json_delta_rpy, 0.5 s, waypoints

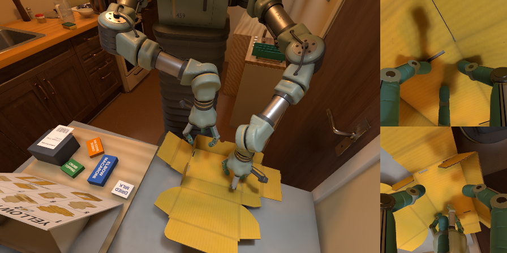R 474 98 144, 5 4 -100, -46 89 1, 65, tips 0 -40 147, 35 21 146, -35 20 147. L 546 240 15, 1 0 -100, 98 -19 1, 46, tips 0 33 144, 26 -15 144, -26 -14 144. Base. Camera 907 101 649, -69 -8 -72, -14 99 3

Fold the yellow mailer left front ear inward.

{"right": {"position": {"x": 13.3, "y": 9.9, "z": -13.2}, "rotation": {"roll": -1.4, "pitch": 2.1, "yaw": -25.7}, "grip": 0.44, "thumb": {"thumb_x": 0.0, "thumb_y": 0.7, "thumb_z": 0.0}, "index": {"index_x": -0.3, "index_y": -0.3, "index_z": -0.2}, "middle": {"middle_x": 1.2, "middle_y": -0.6, "middle_z": 0.0}}, "left": {"position": {"x": -4.8, "y": 1.1, "z": -11.2}, "rotation": {"roll": 0.2, "pitch": 0.9, "yaw": -0.2}, "grip": 0.41, "thumb": {"thumb_x": 0.0, "thumb_y": 4.5, "thumb_z": 1.7}, "index": {"index_x": 6.4, "index_y": -3.7, "index_z": 2.5}, "middle": {"middle_x": -5.6, "middle_y": -4.6, "middle_z": 2.7}}}
